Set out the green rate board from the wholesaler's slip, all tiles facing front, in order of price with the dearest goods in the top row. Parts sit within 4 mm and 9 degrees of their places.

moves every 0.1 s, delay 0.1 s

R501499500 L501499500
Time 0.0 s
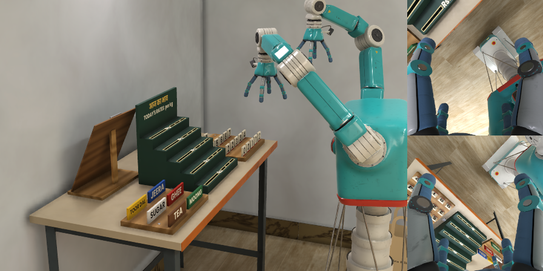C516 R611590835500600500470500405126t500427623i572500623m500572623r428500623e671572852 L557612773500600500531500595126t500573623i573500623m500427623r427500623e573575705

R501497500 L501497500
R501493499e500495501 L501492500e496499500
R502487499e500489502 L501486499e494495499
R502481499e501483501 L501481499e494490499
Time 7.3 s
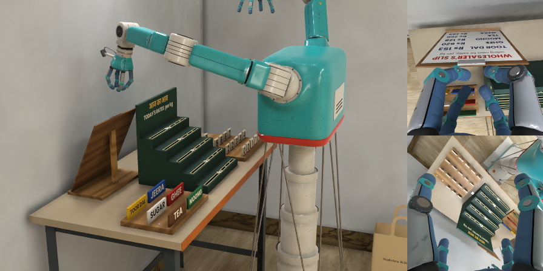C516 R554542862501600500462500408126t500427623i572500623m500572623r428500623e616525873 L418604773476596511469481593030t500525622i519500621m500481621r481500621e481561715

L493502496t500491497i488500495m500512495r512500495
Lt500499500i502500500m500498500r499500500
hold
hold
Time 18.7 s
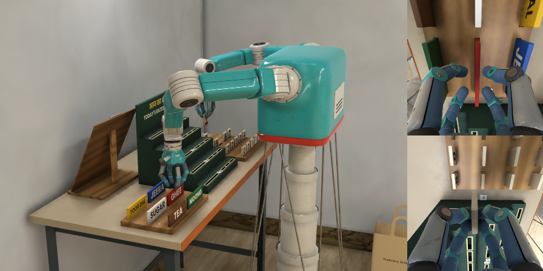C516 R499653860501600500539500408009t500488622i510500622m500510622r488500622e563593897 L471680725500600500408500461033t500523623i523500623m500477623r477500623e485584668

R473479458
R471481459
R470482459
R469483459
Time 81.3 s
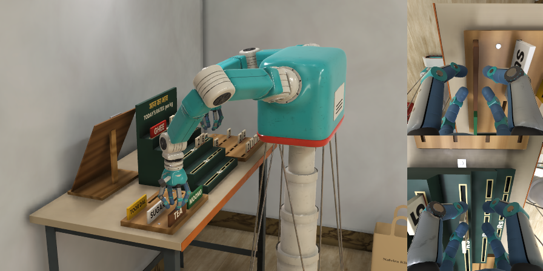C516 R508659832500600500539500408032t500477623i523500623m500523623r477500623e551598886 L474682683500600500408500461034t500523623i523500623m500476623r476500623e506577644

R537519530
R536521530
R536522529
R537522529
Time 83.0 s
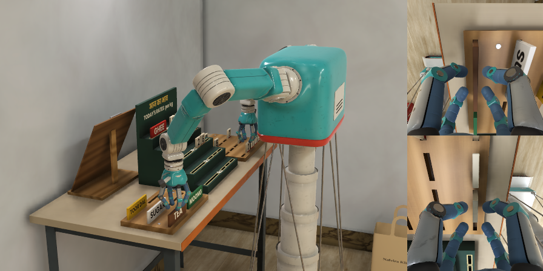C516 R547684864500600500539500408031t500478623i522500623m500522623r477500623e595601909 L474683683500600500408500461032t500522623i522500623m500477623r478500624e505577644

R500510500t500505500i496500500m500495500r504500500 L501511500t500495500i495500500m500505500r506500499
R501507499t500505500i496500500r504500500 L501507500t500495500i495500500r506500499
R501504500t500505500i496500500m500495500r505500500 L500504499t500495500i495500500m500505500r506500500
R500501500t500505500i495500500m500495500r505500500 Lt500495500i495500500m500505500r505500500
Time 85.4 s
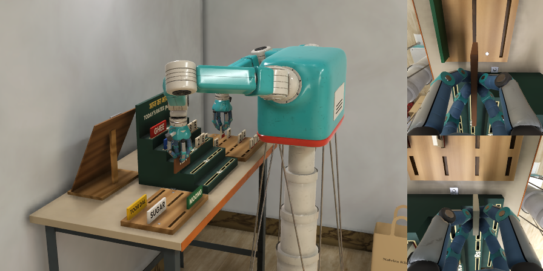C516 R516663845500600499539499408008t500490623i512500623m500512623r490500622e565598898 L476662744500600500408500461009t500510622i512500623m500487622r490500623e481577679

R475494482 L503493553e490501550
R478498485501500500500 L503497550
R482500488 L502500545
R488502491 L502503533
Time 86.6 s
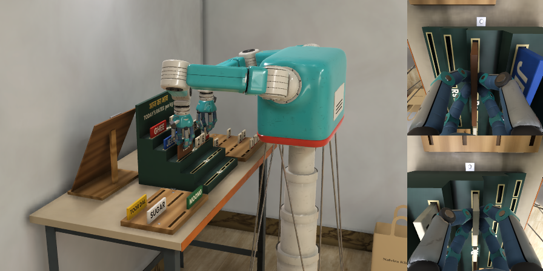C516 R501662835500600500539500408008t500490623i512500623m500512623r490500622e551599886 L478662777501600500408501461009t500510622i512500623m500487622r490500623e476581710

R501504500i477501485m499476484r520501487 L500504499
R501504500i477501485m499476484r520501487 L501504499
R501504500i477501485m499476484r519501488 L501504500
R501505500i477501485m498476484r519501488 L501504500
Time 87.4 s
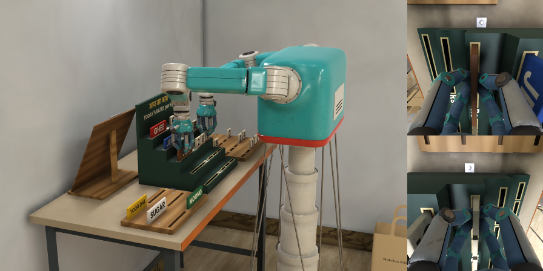C516 R501666835500600500539500408008t500490623i512500623m500512623r490500622e551602886 L478667777501600500408501461009t500510622i512500623m500488622r490500623e476584710

R501499499i477501485m498476484r519501488
Ri477501485m498476484r519502488
Ri478501486m498477485r518501489 Lt500486491i478500486m501520488r522500486
Rt500508496i489501494m499488494r509501495 Lt500493496i489500494m500510495r511500494
Rt500499500i500500501m500500501r499500500 Lt500501500i500500501m500500501r499500500
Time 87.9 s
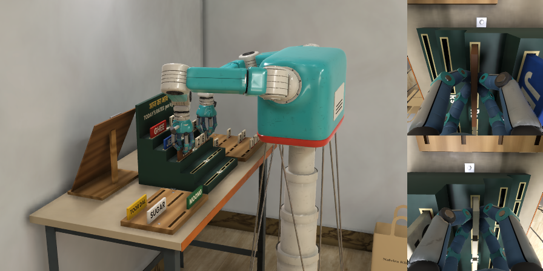C516 R501667835500600500539500408008t500490623i512500623m500512623r490500622e551602885 L478667777501600500408501461009t500510622i512500623m500487622r490500623e476585711

Rt500498500i502500500m500502500r499500500 Lt500502500i501500500m500498500r498500500
Rt500498500i502500500m500502500r498500500 Lt500502500i502500500m500497500r498500500
Rt500497499i503500499m500503499r497500499 Lt500503499i503500499m500497499r497500499
R500499500t500491500i509500500m500508500r491500500 Lt500509500i509500500m500491500r490500500
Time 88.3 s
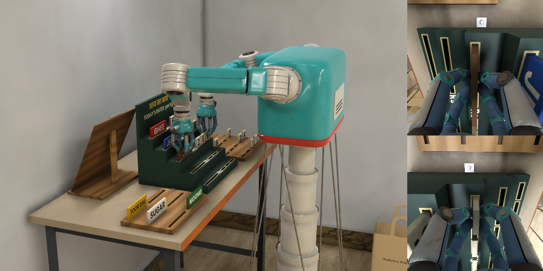C516 R501667835500600500539500408013t500488623i515500623m500514624r487500623e551602885 L478667777500600500408501461014t500513623i514500623m500485623r488500623e476585711

Rt500488500i511500499m500511499r488500500 Lt500512500i511500500m500489500r487500500
Rt500492500i506500500m500507500r492500500 Lt500508500i507500500m500493500r491500500
Rt500497500m500503500r496500500 Lt500503500i502500500m500498501r496500500
hold
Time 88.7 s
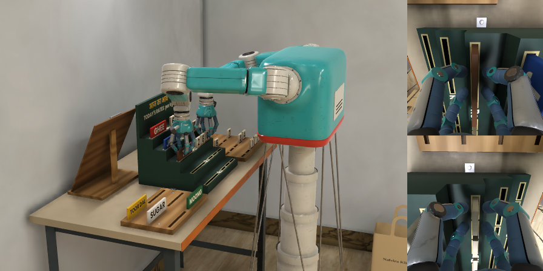C516 R501667835500600500539500408033t500477623i524500623m500523623r478500623e551602885 L478667777500600500408501461034t500523623i523500623m500476622r477500623e476585711

R501495500 L501493499
R502488500 L500484498
R504482502 L498479493
R507478505 L495479484
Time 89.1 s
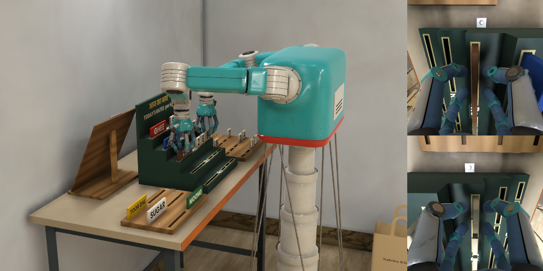C516 R501665835500600500539500408033t500477623i524500623m500523623r477500623e551601886 L478664777500600500408500461034t500524623i523500623m500476623r476500623e476583710

R514482511 L489485471
R522489518 L483493458
R529499524 L481502451
R533507527 L480508449e507499459
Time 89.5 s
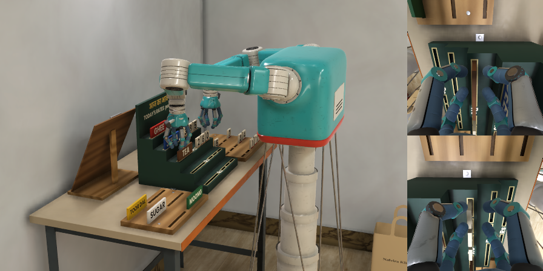C516 R507658840500600500539500408033t500477623i524500623m500523623r477500623e556597891 L473658765500600500408500461034t500524623i523500623m500476623r476500623e477579698

R535513528 L480513449e509500461
R534516528 L480516450
R534518528 L480518450
R533519528 L479517451
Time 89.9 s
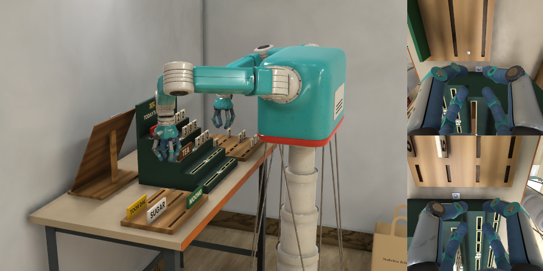C516 R521663851500600500539500408033t500477623i524500623m500523623r477500623e571597902 L464664744501600500408501461034t500524623i523500623m500476623r476500623e480579680

R533519527e538498516 L479517451
R533519527e537497513 L479517451
R533519527e537497511 L478517451500500501500
R534519527e537496509 L477517452
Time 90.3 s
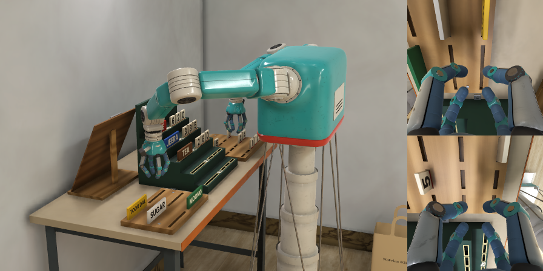C516 R535672863500600500539500408033t500477623i524500623m500523623r477500623e587597908 L454672723501600500408501461034t500524623i523500623m500476623r476500623e485582668

R531517526e534494507 L477516455
R527515523 L477515458
R521511517 L480512466
R515507511 L485508477
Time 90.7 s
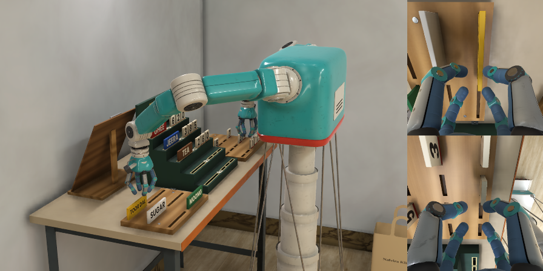C516 R548680874500600500539500408033t500477623i524500623m500523623r477500623e602595911 L444679704500600501408501461034t500524623i523500623m500476623r476500623e488586663

R508504506 L492504488
R503501503499500500500
hold
L501499500499500500500
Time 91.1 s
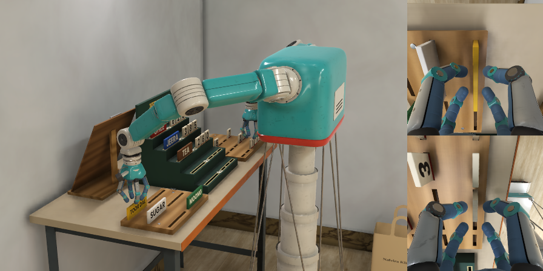C516 R552682877500600500539500408033t500477623i524500623m500523623r477500623e606594911 L439682697500600501408500461034t500524623i523500623m500476623r476500623e489588662

hold
hold
R501503499t500504500i496500500m500495500r504500500
R501509499
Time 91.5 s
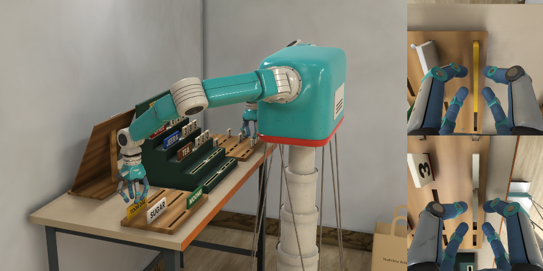C516 R552682878500600499539499408033t500477623i524500623m500523623r477500623e606594911 L439682697500600500408500461034t500524623i523500623m500476623r476500623e488588662

R501513500t500504500i495500500m500495500
R500512500t500504500i495500500m500495500r504500500
R500508500t500504500i495500500m500495500r504500500
R501505500t500504500i495500500m500495500
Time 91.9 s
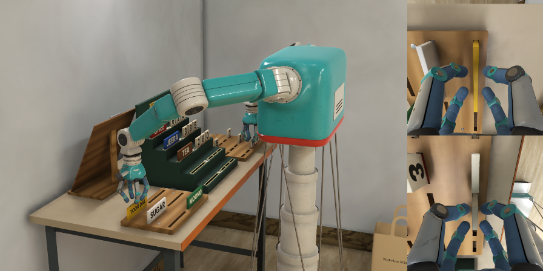C516 R552687878500600499539499408023t500482623i519500623m500518623r481500623e605598911 L439682697500600500408500461034t500524623i523500623m500476623r476500623e488588662

Rt500504500i495500500m500495500r504500500
Rt500504500i495500500m500495500r504500500
Rt500505500i495500500m500494500r504500500
Rt500501500i498500499m500497499r501500500
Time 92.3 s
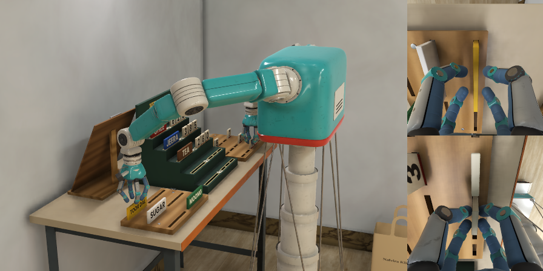C516 R552689878500600499539499408013t500487623i514500624m500513624r485500623e605599911 L439682697500600500408500461034t500524623i523500623m500476623r476500623e488588662

R500494499t500507496i489500494m500488493r510500495
R500486498t500513492i480500488m500480487r519500489
R496480493t500516489i477500484m500477484r523500485
R491478486t500515490i479500486r521500486
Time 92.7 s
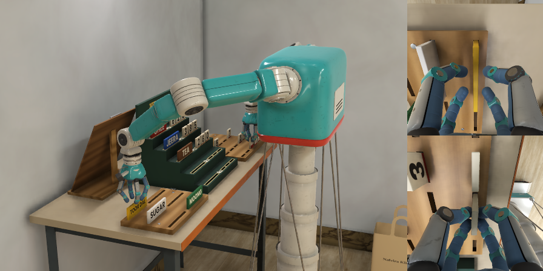C516 R552685877500600500539500408008t500488623i511500622m500510623r487500622e605597911 L439682697500600500408500461034t500524623i523500623m500476623r476500623e488588662

R484480475
R478484465e467508495
R474487458e457511491
R472488457
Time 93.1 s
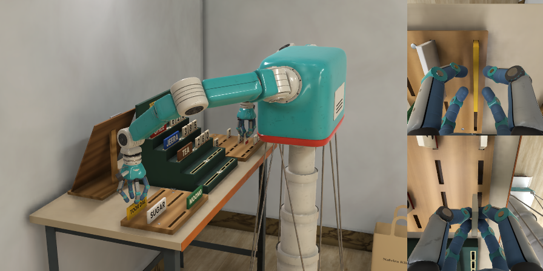C516 R544678865500600500539500408008t500489622i511500622m500510622r487500622e597598910 L439682697500600500408500461034t500524623i523500623m500476623r476500623e488588662

R472488456
R472487456
R473488456
R472488456
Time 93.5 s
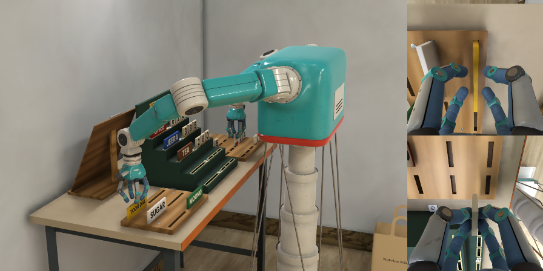C516 R532673847500600500539500408008t500489622i511500622m500510622r487500622e577603903 L439682697500600500408500461034t500524623i523500623m500476623r476500623e488588662

R472489456e455504469
R473491456
R473495456
R472497456
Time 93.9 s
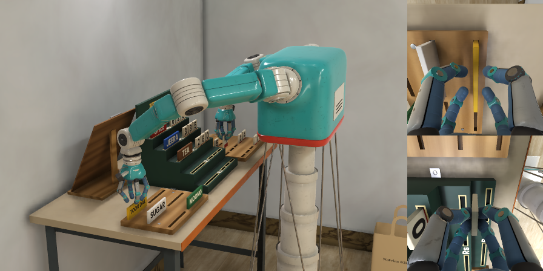C516 R519670828500600500539500408008t500489622i511500622m500510622r487500622e558606891 L439682697500600500408500461034t500524623i523500623m500476623r476500623e488588662

R473500458
R476502461
R482503469
R487503479
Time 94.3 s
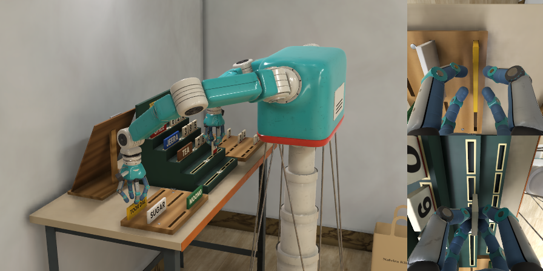C516 R508671810501600499539499408008t500489622i511500622m500510622r487500622e545609874 L439682697500600500408500461034t500524623i523500623m500476623r476500623e488588662

R493502489
hold
hold
hold
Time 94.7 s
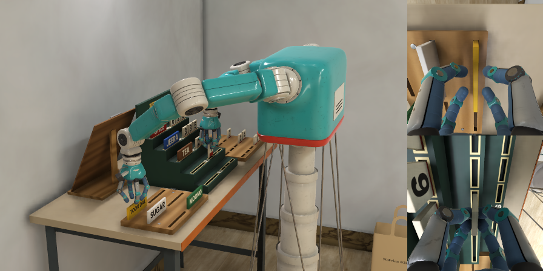C516 R505672806500600499539499408008t500489622i511500622m500510622r487500622e541610868 L439682697500600500408500461034t500524623i523500623m500476623r476500623e488588662

hold
R501499500
R501501500501500500500
R501504500
R501505499
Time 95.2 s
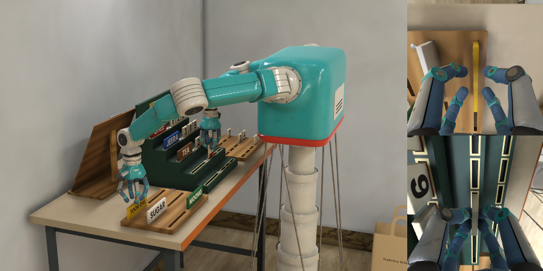C516 R505672806500600500539500408008t500489622i511500622m500510622r487500622e541610868 L439682697500600500408500461034t500524623i523500623m500476623r476500623e488588662

R501504500
R501504500
R501504500
R501505499
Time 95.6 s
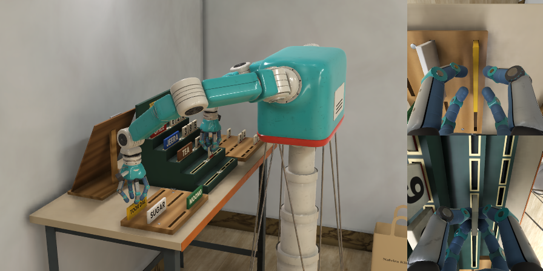C516 R505675806500600500539500408008t500489622i511500622m500510622r487500622e542611868 L439682697500600500408500461034t500524623i523500623m500476623r476500623e488588662

R501505500
hold
R501500500
Rt500514492i480499487r521499487
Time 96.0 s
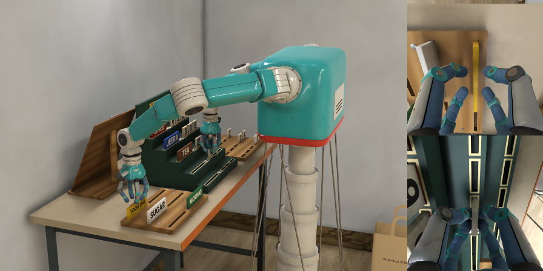C516 R505677807500600500539500408008t500489622i511500622m500510622r487500622e542613867 L439682697500600500408500461034t500524623i523500623m500476623r476500623e488588662

Ri480499487r521499487
Rt500513492i482499488m499480487r519499488
Rt500506497i491499495m500491495r509499495
Rt500499500i501500500m500501500r499500500
Rt500498500i502500500m500502500r498500500
Rt500498500i502500500m500502500r497500500
Rt500497500i503500500m500503500r497500500
Rt500491500i510500500m500511500r491500500
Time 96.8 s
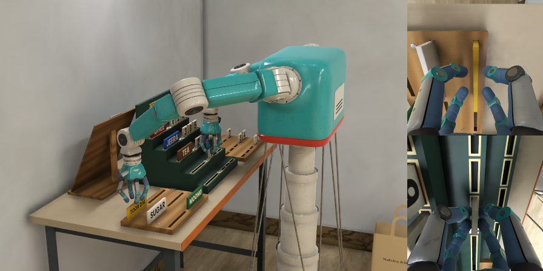C516 R505677807500600500539500408013t500486623i513500623m500512623r485500622e542613867 L439682697500600500408500461034t500524623i523500623m500476623r476500623e488588662

Rt500490500i511500500m500512500r491500501
Rt500494500i507500500m500508500r495500500
Ri503500501r498500501
hold
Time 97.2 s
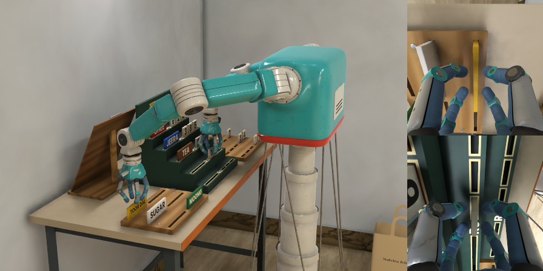C516 R505677807500600500539500408033t500476623i522500622m500523623r477500623e542613867 L439682697500600500408500461034t500524623i523500623m500476623r476500623e488588662

R501492500
R501483500
R503479506
R506479513
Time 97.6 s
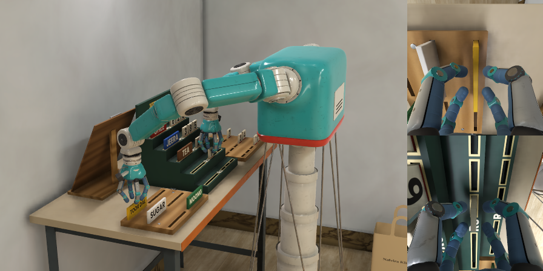C516 R505674807500600500539500408034t500476623i523500623m500523623r476500623e542611868 L439682697500600500408500461034t500524623i523500623m500476623r476500623e488588662

R512486526
R517495538
R520504547
R520508550
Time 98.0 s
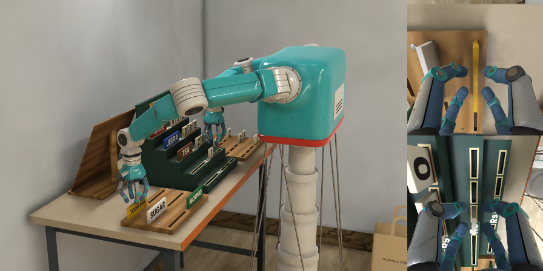C516 R510669817500600500539500408034t500476623i523500623m500523623r476500623e547608878 L439682697500600500408500461034t500524623i523500623m500476623r476500623e488588662

R518509552
R515509552
R512510553e535492529
R509511553e533491524
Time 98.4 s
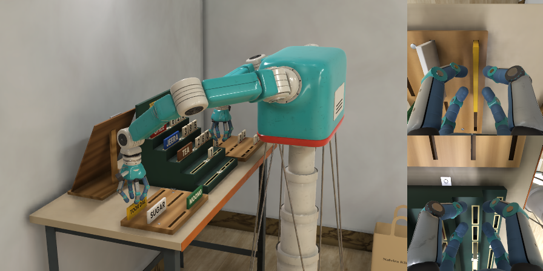C516 R517673839500600500539500408034t500476623i523500623m500523623r476500623e562607894 L439682697500600500408500461034t500524623i523500623m500476623r476500623e488588662

R503511553
R497512553
R490512550
R484510544
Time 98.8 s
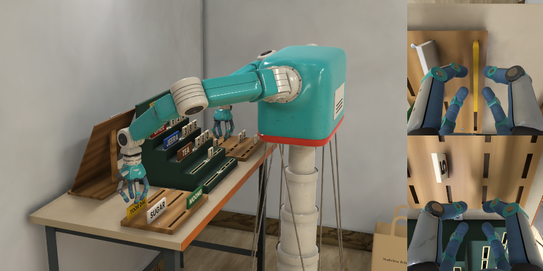C516 R519678862500600500539500408034t500476623i523500623m500523623r476500623e575604902 L439682697500600500408500461034t500524623i523500623m500476623r476500623e488588663

R484508533
R487505521
R493502510
hold
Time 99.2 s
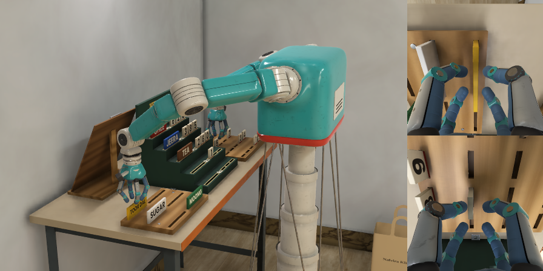C516 R513682877500600500539499408034t500476623i523500623m500523623r476500623e576605903 L439682697500600500408500461034t500524623i523500623m500476623r476500623e488588662

R500498500
hold
Ri498500500m500499501r502500500
R501503500t500504501i494500500m500496501r505500500
R501509500m500495500r505500500
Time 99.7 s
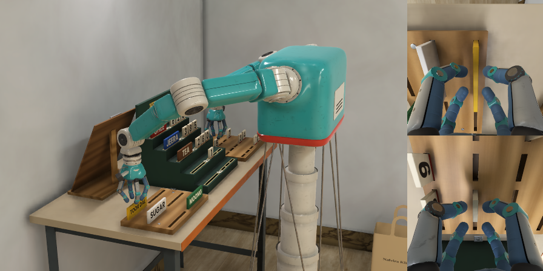C516 R512682878500600500539500408033t500476623i522500623m500523623r477500623e576605902 L439682697500600500408500461034t500524623i523500623m500476623r476500623e488588662

R501513499t500504501i494500500m500494500r506500500
R501512500t500506500i494500500m500494500r506500500
R501508499t500506500i494500500m500494500r506500500
R501504499t500506499i494500499m500494499r506500499
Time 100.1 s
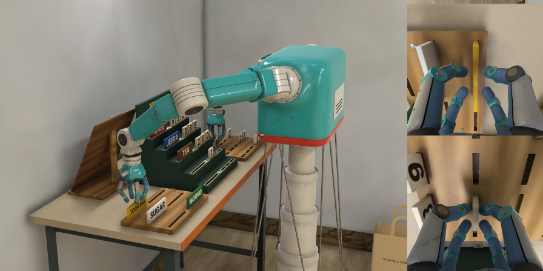C516 R512688878500600500539500408020t500483624i515500624m500517624r484500624e575608901 L439682697500600500408500461034t500524623i523500623m500476623r476500623e488588662

R500501500t500506499i494500499m500493499r506500499
Rt500501499i498500499m500497499r502500499
Rt500507496i489500494m500489494r511500494
Rt500513492i480500488m500481488r519500488
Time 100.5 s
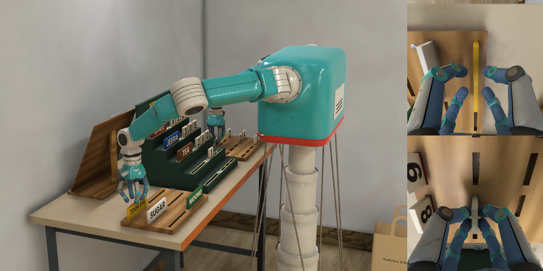C516 R512689878500600500539500408013t500486623i512500624m500513624r487500624e575608901 L439682697500600500408500461034t500524623i523500623m500476623r476500623e488588662

R501493499t500517490i476500484m500477484r524500484
R501484498t500515491m500478486r523500485
R502476492
R505472482
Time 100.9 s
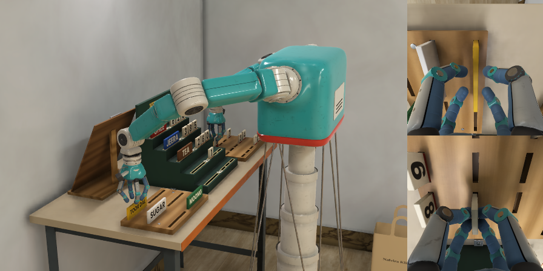C516 R512685877500600500539500408009t500488622i511500623m500511622r489500622e575607902 L439682697500600500408500461034t500524623i523500623m500476623r476500623e488588662

R506470470
R507471459
R507473453e485491494
R506474452e481492491
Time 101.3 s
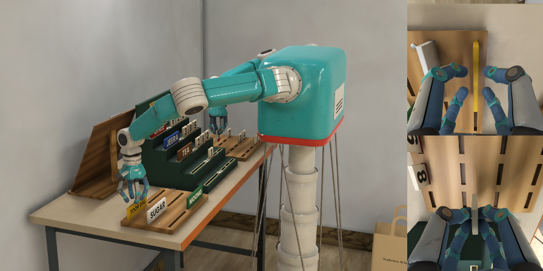C516 R514673863500600500539500408009t500488622i511500622m500511622r489500622e574602902 L439682697500600500408500461034t500524623i523500623m500476623r476500623e488588663

R503478451e477497487
R501483449e472499482
R498493448
R495504448
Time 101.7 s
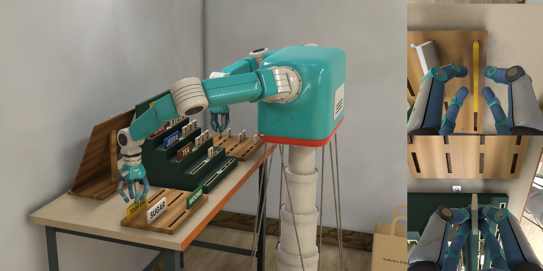C516 R515665842500600500539500408009t500488622i511500622m500511622r489500622e564600897 L439682697500600500408500461034t500524623i523500623m500476623r476500623e488588662

R492511452
R491513457
R492510467
R494507477
